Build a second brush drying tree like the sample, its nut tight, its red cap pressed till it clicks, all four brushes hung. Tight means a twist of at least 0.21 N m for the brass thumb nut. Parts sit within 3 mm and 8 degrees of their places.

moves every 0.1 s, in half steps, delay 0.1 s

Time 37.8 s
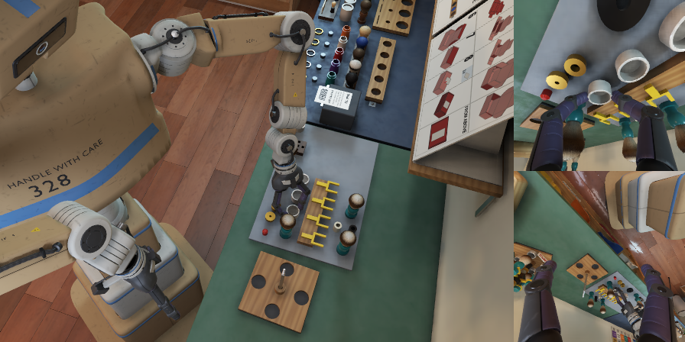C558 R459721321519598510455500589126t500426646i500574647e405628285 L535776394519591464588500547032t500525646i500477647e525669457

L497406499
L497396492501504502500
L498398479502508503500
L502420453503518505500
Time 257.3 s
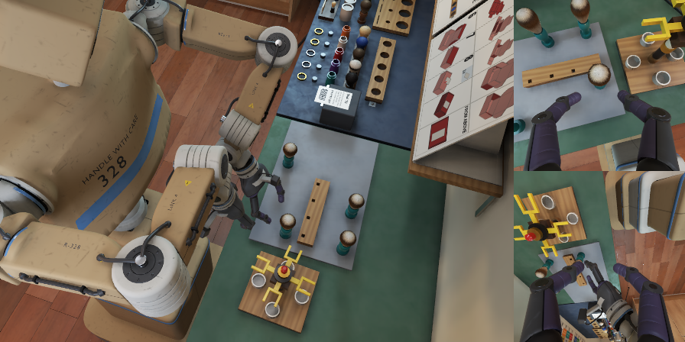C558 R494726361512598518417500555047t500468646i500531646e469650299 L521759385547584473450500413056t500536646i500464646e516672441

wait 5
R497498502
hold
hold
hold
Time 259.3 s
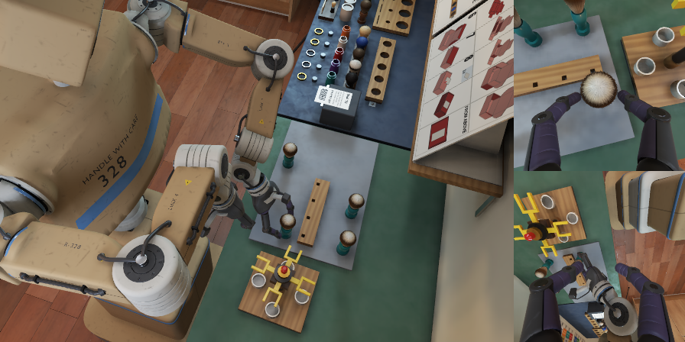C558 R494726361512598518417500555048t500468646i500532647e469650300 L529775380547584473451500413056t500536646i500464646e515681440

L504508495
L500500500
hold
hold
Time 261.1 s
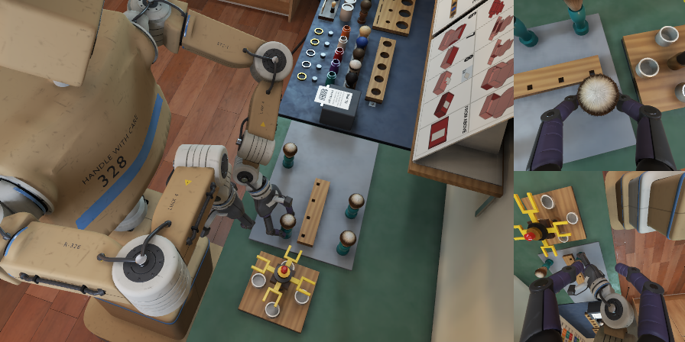C558 R494726361512598518417500555048t500468646i500532647e469650300 L530776379547584473450500413028t500522646i500478646e514682440

Lt500492497
Lt500491497i500513496
hold
hold
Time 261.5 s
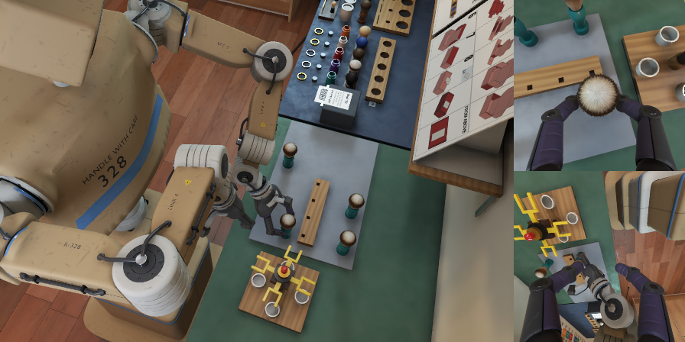C558 R494726361512598518417500555048t500468646i500532647e469650300 L530776379547584473450500413027t500522645i500478646e514682440

R509492484508494497500 L497474499
R522484468516488495500e477494441 L497448499
R532480455523484492500e465500418 L496424498496498501500e513452508
R542474444530480487500e457516406 L492410496485494503500e513448523
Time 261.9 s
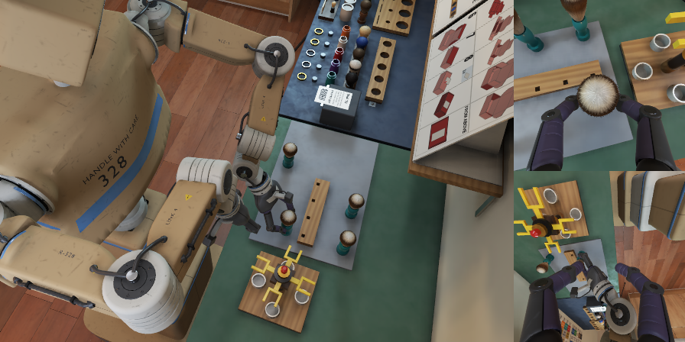C558 R500723354514594532412497547048t500468646i500532647e465649289 L529764379547583470451496413027t500522645i500478646e516676441

R544474440532478486500 L488420489463486505500e508474559
R540476445529480486500 L481444482444478510500
R531482463521486488500 L478462481436478516500
R521488474514492493500 L479466483433480518500
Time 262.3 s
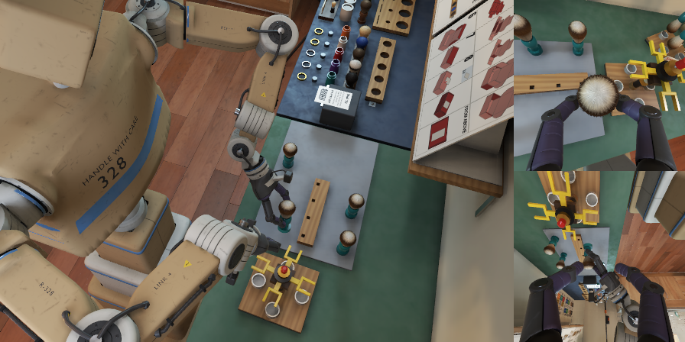C558 R508719345516585550406497535048t500468646i500532647e456654274 L526753375547573450464463414027t500522645i500478646e517676458

R509492489509496496500 L480466484431482522500
L482468483430484525500
L485468481431488526500
L485468481433492530500
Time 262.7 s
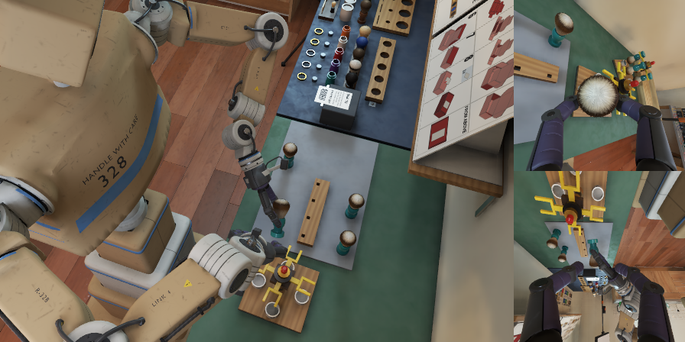C558 R510718343517583554406498533048t500468646i500532647e455655272 L522746370543549424485421440027t500522645i500478646e510688473

L482470481434496531500e472548519
L481472479437500535500e476544507
L481472479437504539500e476544499
L480472480438508541500e477544491
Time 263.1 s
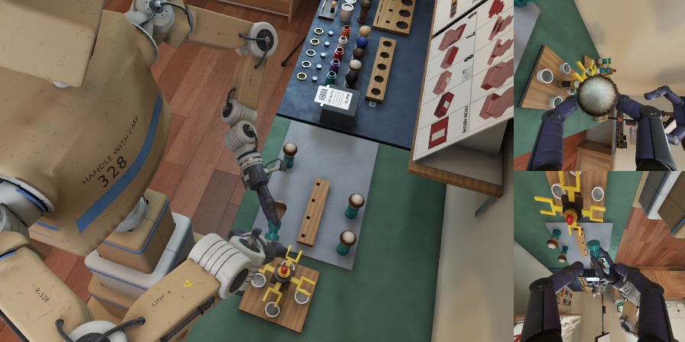C558 R510718343517583554406497533048t500468646i500532647e455655272 L518739365534520408511402483027t500522645i500478646e504697476

L480472480442514539500
L481474479449516536500
L485480484464514529500
L489488491476510518500
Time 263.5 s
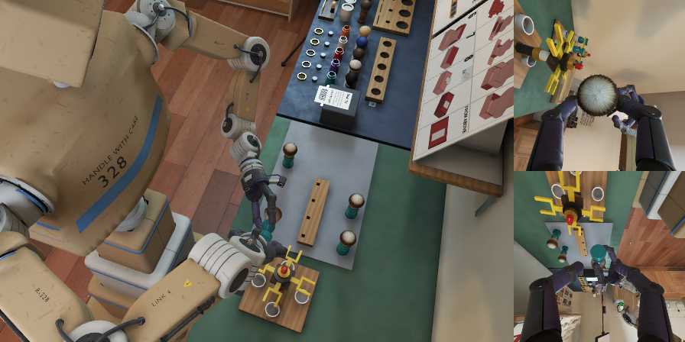C558 R510718343517583554406497533048t500468646i500532647e455655272 L515734360522492403537409516027t500521645i500478646e500706472

L494492494487504509500
hold
hold
hold
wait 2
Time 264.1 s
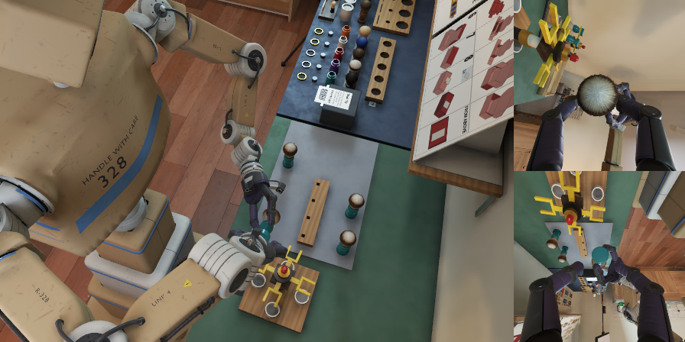C558 R510718343517583554406497533048t500468646i500532647e455655272 L514733360521487403541411521027t500521645i500478646e499707471

L498498501
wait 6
R499514510497500499500
R502530521496500501500
R502534525496500501500
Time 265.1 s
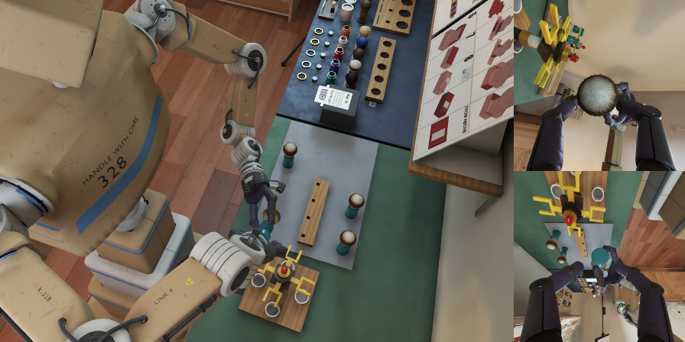C558 R510722345517584552406498533048t500468646i500532647e457657274 L514733360521487403541411521027t500521645i500478646e499707471

R504532524496500501500
R503526519
R499518513
R497508507
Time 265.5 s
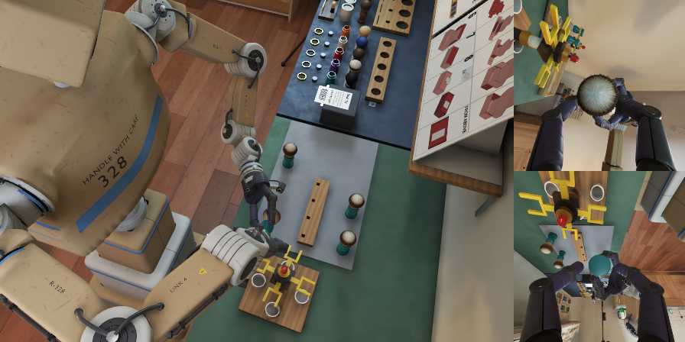C558 R511728350516585551406498533048t500468646i500532647e460660278 L514733360521487403541411521027t500521645i500478646e499707471

hold
R497498499
hold
Rt500504501i500495500
hold
Rt500505500i500495500
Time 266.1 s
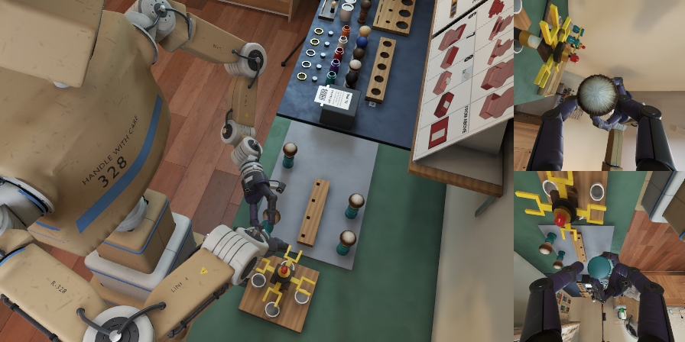C558 R511729350516585551406498533042t500470646i500529647e460660278 L514733360521487403541411521027t500521645i500478646e499707471

Rt500506500i500495500
Rt500506500i500495500
Rt500506500i500495500
Rt500501500i500494500
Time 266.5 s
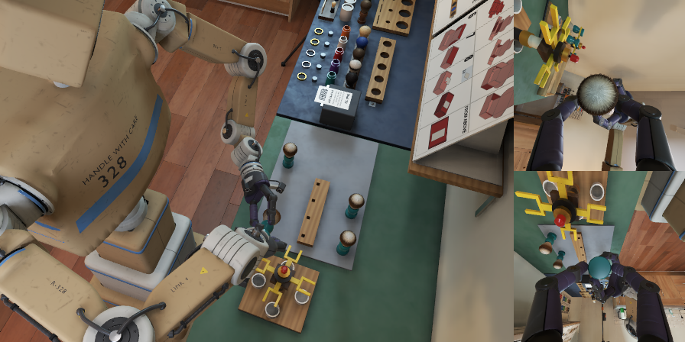C558 R511729350516585551406498533032t500476647i500525647e460660278 L514733360521487403541411521027t500521645i500478646e499707471

Rt500508497i500488496
Rt500516494i500477491
Rt500524490i500469485
hold
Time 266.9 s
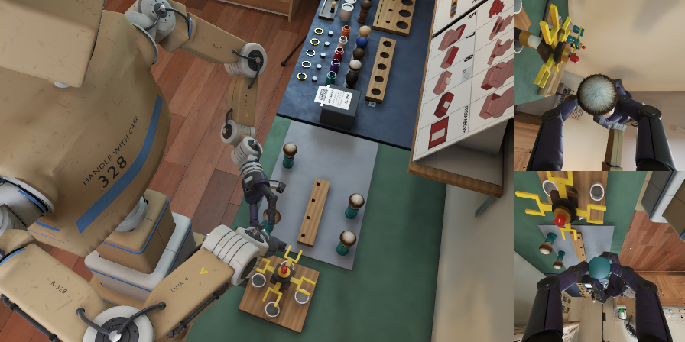C558 R511729350516585551406498533028t500478646i500522646e460660278 L514733360521487403541411521027t500521645i500478646e499707471

Ri500469486
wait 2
Rt500529486i500460478 Lt500496499i500507498
Rt500531485i500458477 Lt500499500i500501500
Ri500458476 Lt500502500i500498500
Lt500504500i500496500
Lt500511500i500490500
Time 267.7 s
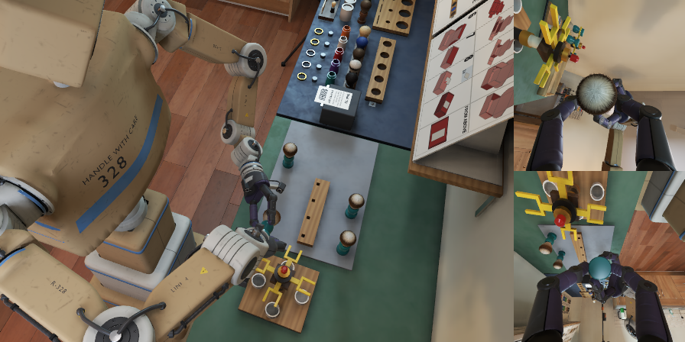C558 R511729350516585551406498533028t500478645i500522646e460660278 L514733360521487403541411521031t500523646i500476647e499707471

Lt500513500i500487499
Li500491500
hold
hold
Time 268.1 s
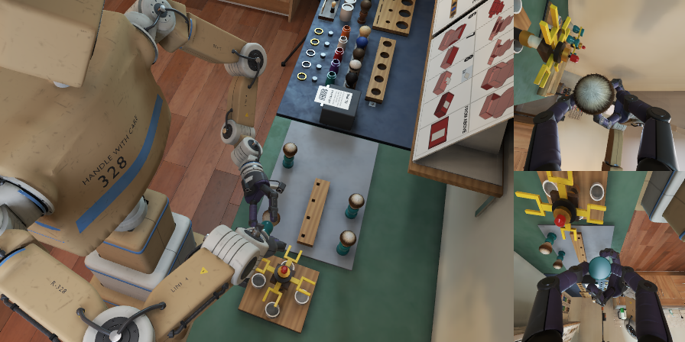C558 R511729350516585551406498533028t500478645i500522646e460660278 L514733360521487403541411521055t500536646i500464647e499707471

hold
R498492489498498497500 L496498512
R496486469494494492500 L492502534
R505482461486484483500 L492508553507496496500
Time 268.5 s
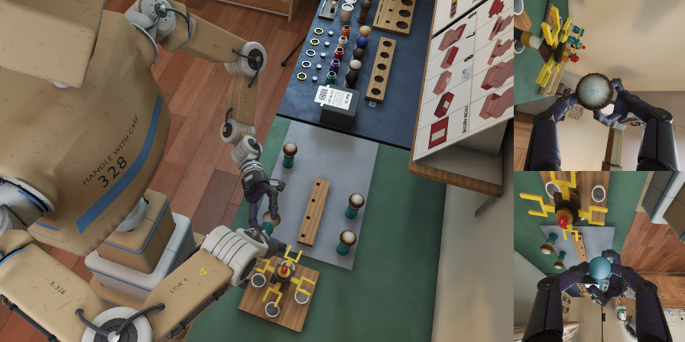C558 R511727345518586549405503530027t500478645i500522646e458659276 L513734365521488403541411520056t500536646i500464647e498707473

R524486467473470470500 L501516564517488486500
R541490478464460464500 L518522553529480476500
R547494481459456463500 L535526527543476467500e514472514
R547494481457456464500 L545524503551474464500e523472492
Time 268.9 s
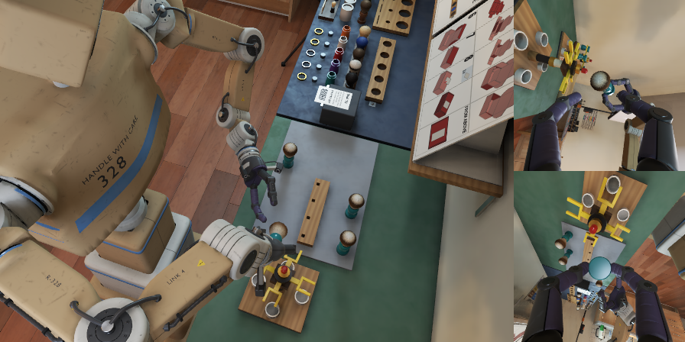C558 R521726340529590532406532495027t500478645i500522646e461652280 L520740374536507407520402500056t500537646i500464647e499702482

R547494481455456468500 L548524492555476464500
R546494482454456470500 L544524490557480467500
R546494482451454473500 L545524492561482469500
R546496482448454477500 L547524491563486472500
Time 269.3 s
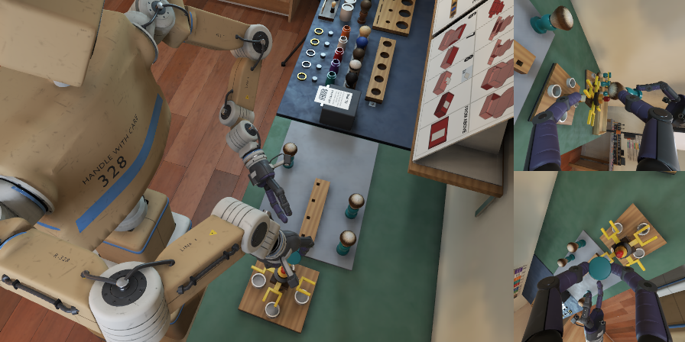C558 R531725336540591514420542456027t500478645i500522646e465645291 L529746372552531420501407464056t500537646i500464647e504698476

R546500482448456479500 L547524491563490475500
R546506482446458483500 L547524491565492479500
R546516482445458486500 L547524491568494479500
R545534485447460489500 L548522490568498484500
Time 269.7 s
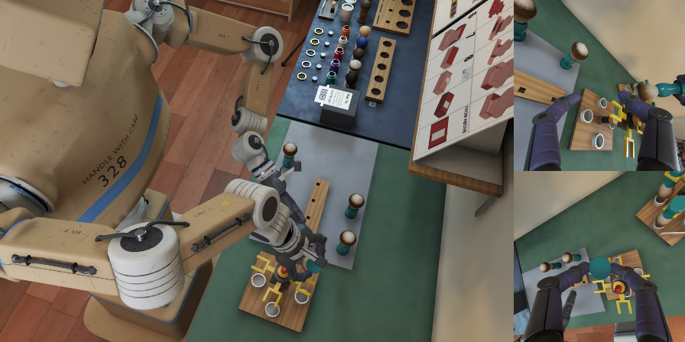C558 R542728332549587494446525419027t500478645i500522646e469644305 L541753371563554444489435425056t500537646i500464647e511692464

R541558485450464493500e521564561 L548522490567500489500
R530576487461472495500e520594542 L549524494567500492500
R513588494479486497500e510600522 L542524494564502496500
R501584497492496498500e503588515 L532522493558502500500
